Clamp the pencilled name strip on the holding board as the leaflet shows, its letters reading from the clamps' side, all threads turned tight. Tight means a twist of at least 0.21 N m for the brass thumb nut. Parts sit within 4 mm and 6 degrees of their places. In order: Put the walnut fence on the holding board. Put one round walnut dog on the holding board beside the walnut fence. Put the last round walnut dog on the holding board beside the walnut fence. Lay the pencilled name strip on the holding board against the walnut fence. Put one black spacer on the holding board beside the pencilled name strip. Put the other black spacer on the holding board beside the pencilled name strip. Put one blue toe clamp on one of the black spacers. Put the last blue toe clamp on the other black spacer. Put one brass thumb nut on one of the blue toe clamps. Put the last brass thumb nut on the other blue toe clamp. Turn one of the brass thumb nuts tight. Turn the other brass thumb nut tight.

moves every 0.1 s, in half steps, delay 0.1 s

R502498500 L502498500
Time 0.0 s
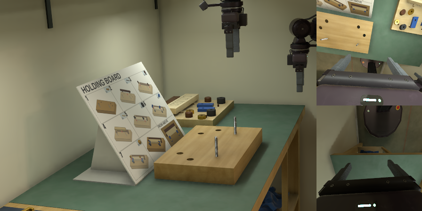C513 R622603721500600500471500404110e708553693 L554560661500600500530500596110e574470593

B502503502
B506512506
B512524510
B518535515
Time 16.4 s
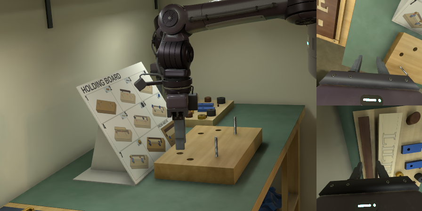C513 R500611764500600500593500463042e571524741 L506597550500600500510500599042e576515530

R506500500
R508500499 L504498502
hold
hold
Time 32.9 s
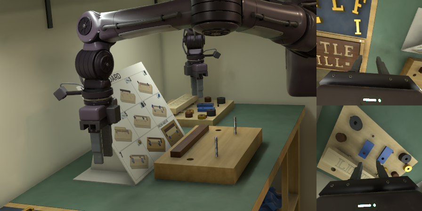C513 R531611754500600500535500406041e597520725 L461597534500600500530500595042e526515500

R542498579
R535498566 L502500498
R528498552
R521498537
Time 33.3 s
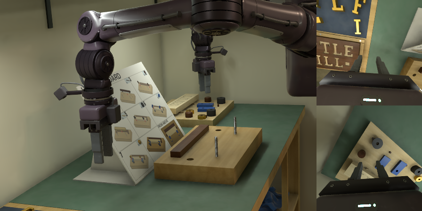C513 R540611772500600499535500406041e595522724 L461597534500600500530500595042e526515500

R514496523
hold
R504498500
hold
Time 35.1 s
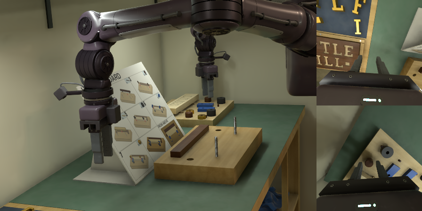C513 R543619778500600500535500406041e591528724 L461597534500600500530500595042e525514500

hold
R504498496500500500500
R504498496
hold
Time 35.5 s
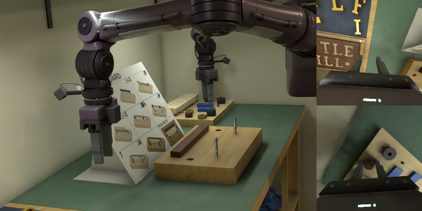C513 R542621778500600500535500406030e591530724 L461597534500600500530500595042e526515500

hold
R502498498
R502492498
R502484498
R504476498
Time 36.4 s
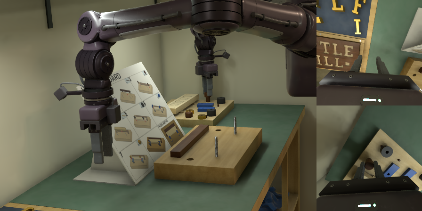C513 R543615778500600500535500406027e592527724 L461597534500600500530500595042e526515500

R500462438500498500500
R500468410
R500476390500496500500
R500486380
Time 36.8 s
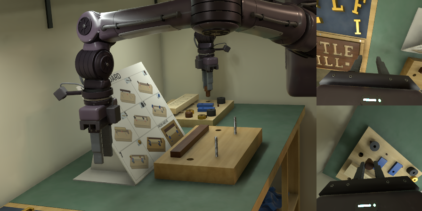C513 R542607766500600501535501407027e604523727 L461597534500600500530500595042e526515500

R498494378498498498500e528498502
R496500380498498498500e516498501
R496500380498496500500e504498500
R498500380
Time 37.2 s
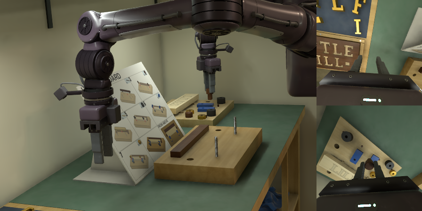C513 R541606740500600501538501407027e613523728 L461597534500600500530500595042e525515500

R500500378498498500500
R500502378498496498500
R498504378
R496506378496498500500e451478491
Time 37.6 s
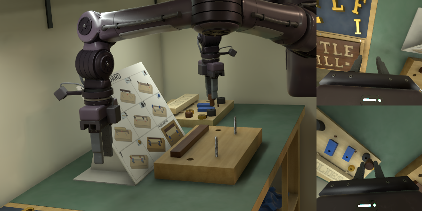C513 R541606714500600501540501408027e611523728 L461597534500600500530500595042e525515500

R498508378498496500500e441466486
R500506380e431472483
R500506382498498500500e422478475
R498508382498496500500
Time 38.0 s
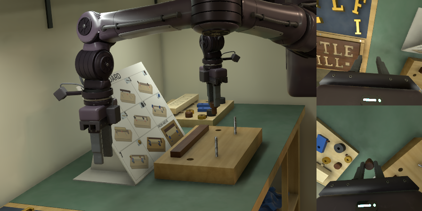C513 R540607688500600501542501409027e600517725 L461597534500600500530500595042e525515500

R498508388
R499506404498498498500
R501504422
R500502444498498500500
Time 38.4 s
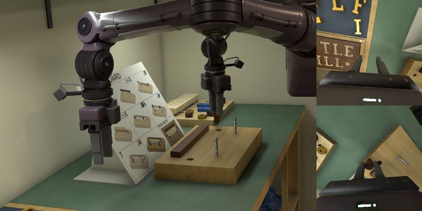C513 R539608664500600501544501410027e582515718 L461597533500600500530500595042e525515500

R502502466
R503502484e485496489
hold
R502498502
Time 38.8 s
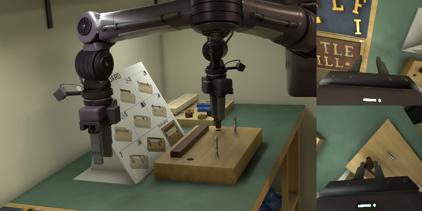C513 R539609655500600500545500410027e575514713 L461597533500600500530500595042e526515500

hold
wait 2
R502500504
R502500506
hold
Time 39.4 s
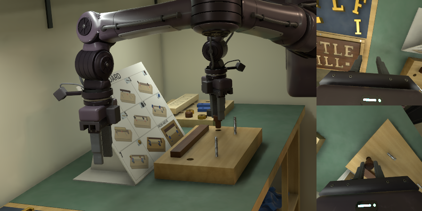C513 R539609655500600500545500410027e575514713 L461597533500600500530500595042e526515500

hold
hold
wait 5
R502502502
R502504502
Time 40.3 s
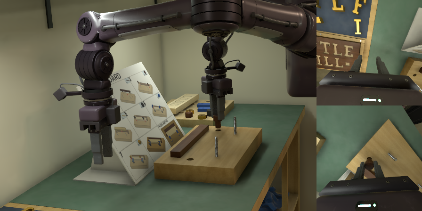C513 R539609655500600500545500410027e575514713 L461597534500600500530500595042e526515500

R504506500
R504508500
R504510502
R502512502
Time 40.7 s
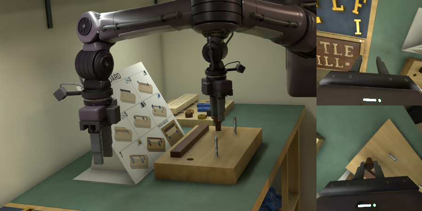C513 R539611655500600500545500410027e575515713 L461597534500600500530500595042e526515500

R502516502
R502520500500500502500
R504520500
R504516502
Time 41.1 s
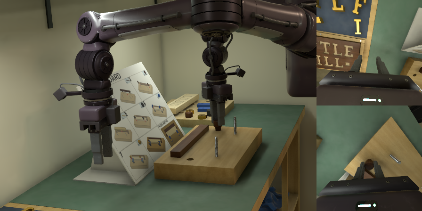C513 R539614655500600500545500410027e574517713 L461597534500600500530500595042e526515500

R502512502
R502508500
hold
hold
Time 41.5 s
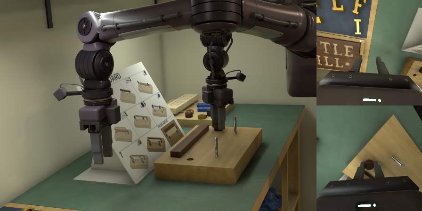C513 R539617655500600501545501410027e573518713 L461597534500600500530500595042e526515500

R502500502
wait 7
R502500502500500500513
hold
hold
hold
hold
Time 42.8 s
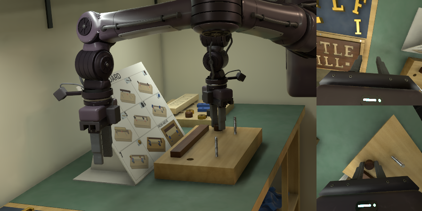C513 R539617655500600500545500410039e574519713 L461597534500600500530500595042e525515500

hold
R504496500
R502492500
R502488500
R502480500
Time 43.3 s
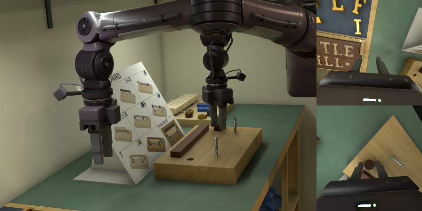C513 R539617655500600500545500410040e574518713 L461597534500600500530500595042e526515500

R502472502
R501470512
R496474526500498500500
R486486553498494500500
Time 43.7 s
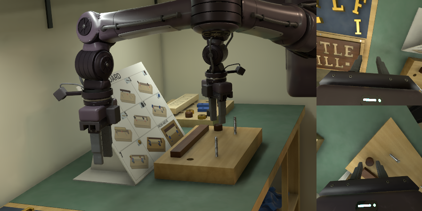C513 R539611656500600501545501410040e576516714 L461597533500600500530500595042e526515500

R479496578500492500500
R474500594500492500500e542502521
R471502600500492500500e537500517
R471502602500490500500e529506514
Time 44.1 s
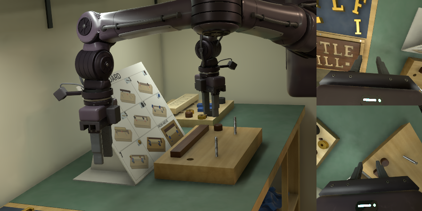C513 R534610671500600500549500413040e585516719 L461597534500600500530500595042e525515500

R471502602502490500500e521506511
R471502604502490502500e517502507
R471502602500492502500e506500502
R473500598500492500500
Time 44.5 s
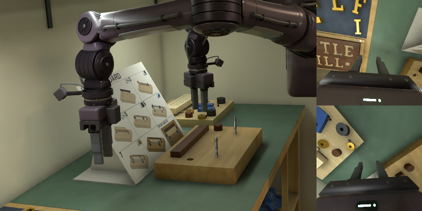C513 R527610694500600500556500417040e591517722 L461597534500600500530500595042e526515500

R474500590502492500500
R477502576502492500500
R482502559500494502500
R489500543502496502500
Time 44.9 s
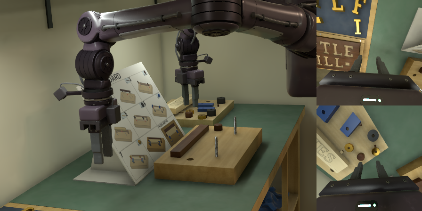C513 R521611714501600500561499420040e590517722 L461597534500600500530500595042e526515500

R496498526
R499498512
R500498502500500500500
hold
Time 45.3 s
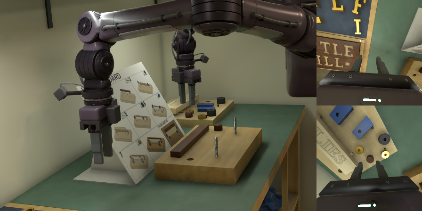C513 R519611721500600500562500422040e589517722 L461597534500600500530500595042e526515500

hold
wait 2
R504500498
hold
hold
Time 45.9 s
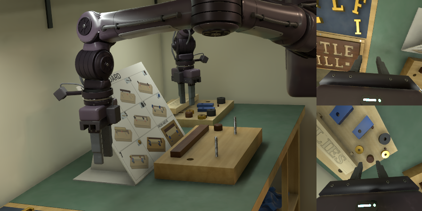C513 R518611720500600500562500422040e589517722 L461597534500600500530500595042e526515500

hold
R506512498
R508526497
R508534497
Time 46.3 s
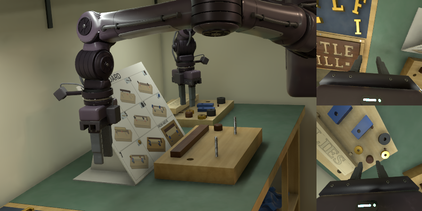C513 R519613720500600500562500422040e589518722 L461597534500600500530500595042e526515500

R506536500
R504532500
R504520500500500500460
R502508500
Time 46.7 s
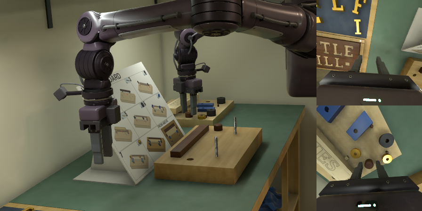C513 R520621720500600500562500422040e588521722 L461597534500600500530500595042e526515500

hold
hold
hold
hold
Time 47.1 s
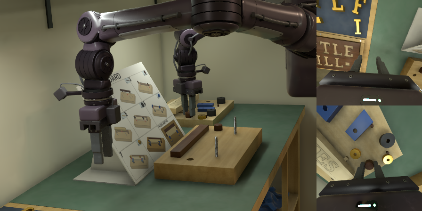C513 R520621720500600500562500422027e588522722 L461597534500600500530500595042e526515500

hold
R504492498
R504486498
R502478500
R502470500
R502464500
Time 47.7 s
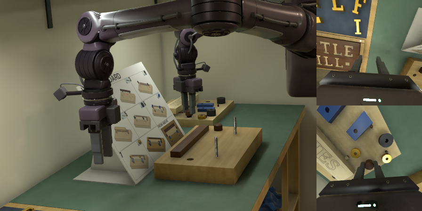C513 R520619720500600500562500422027e589521722 L461597534500600500530500595042e526515500

R504460496500498500500
R502460472500494500500
R498464442500488500500
R496474412500482500500
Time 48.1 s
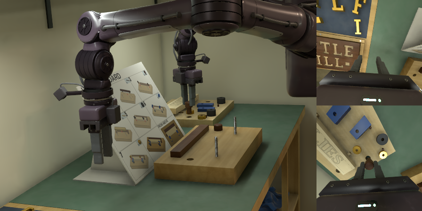C513 R520610717500600500564500423027e590518722 L461597534500600500530500595042e526515500

R495482392500478500500e469484484
R496486384500476500500e458482477
R494486384498476500500e452488473
R496488384498476500500e448490470
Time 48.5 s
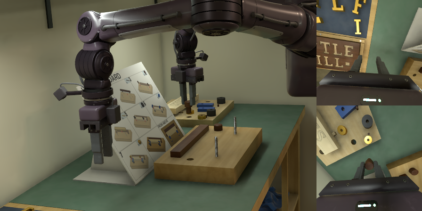C513 R518606695500600501575501434027e585514719 L461597534500600500530500595042e526515500

R496490384498476500500e443490464
R496490384498476500500e441480454
R496490384500476500500e438470442
R496490386500476500500e437474436
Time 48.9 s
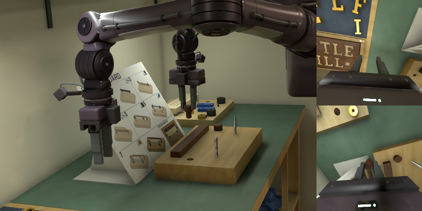C513 R517604670500600500586500449027e574511711 L461597534500600500530500595042e526515500

R496494384498476500500e439488434
R494498386498476500500e441498434
R496500386500476500500e441502426
R496498386500476500500e444500418
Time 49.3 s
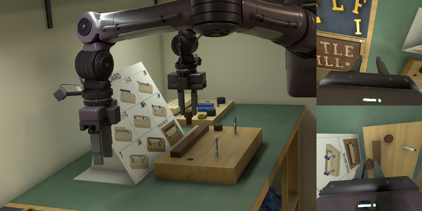C513 R515603644500600500594500465027e561507697 L461597533500600500530500595042e526515500

R496498386498476500500e452502413
R496498386498476500500e458504409
R496498386500476502500e463506404
R494500388500478502500e469508402
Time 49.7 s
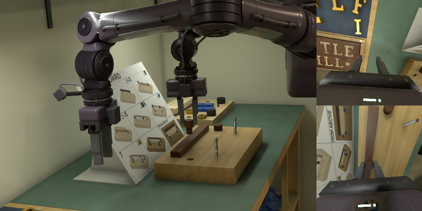C513 R514603618501600500599499483027e550507678 L461597533500600500530500595042e526515500

R497504394498478500500e477508403
R498514412498482500500
R497524434500486502500
R499524458500490502500
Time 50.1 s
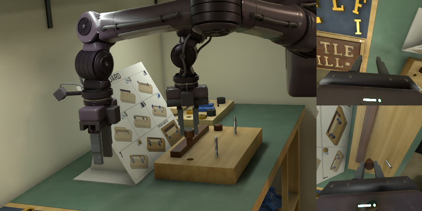C513 R513604595501600500600499499027e545509657 L461597533500600500530500595042e525514500

R500520478
R501510492498498500500
hold
R504498502
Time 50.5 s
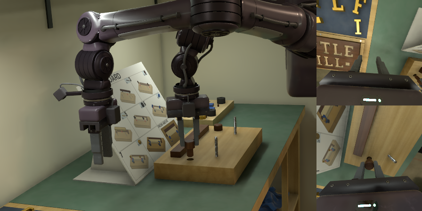C513 R512609588500600500600500504027e544512650 L461597534500600500530500595042e525514500

hold
hold
hold
R502498504
hold
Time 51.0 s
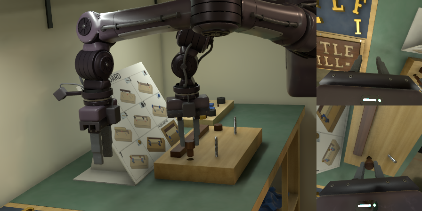C513 R513609588500600500600500505027e544512650 L461597533500600500530500595042e525514500

hold
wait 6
R504502502
R504506502
R504508502
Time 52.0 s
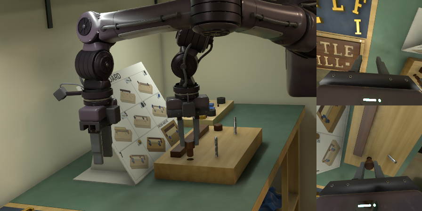C513 R513609588500600500600500504027e544512651 L461597533500600500530500595042e525514500

R502510502
R502512502
R502514502500500502500
R502516502
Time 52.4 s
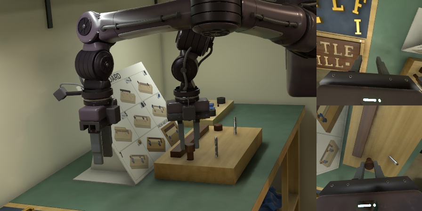C513 R513611588500600500600500504027e544514650 L461597533500600500530500595042e525514500

R504518502
R504518500
R502516500
R502510502
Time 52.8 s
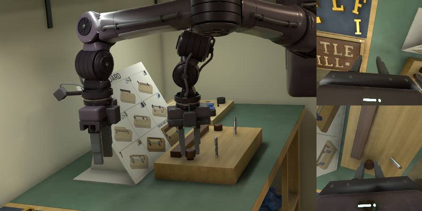C513 R513616588500600500600500504027e543516650 L461597534500600500530500595042e525514500

R504506502
R504504502
hold
hold
R502498502
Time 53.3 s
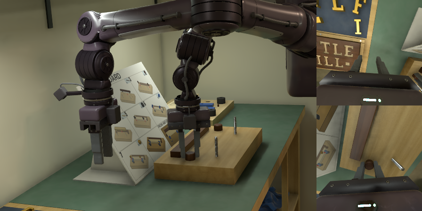C513 R512617588499600500600501504027e543517650 L461597533500600500530500595042e525514500

hold
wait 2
R504498502500500500514
hold
hold
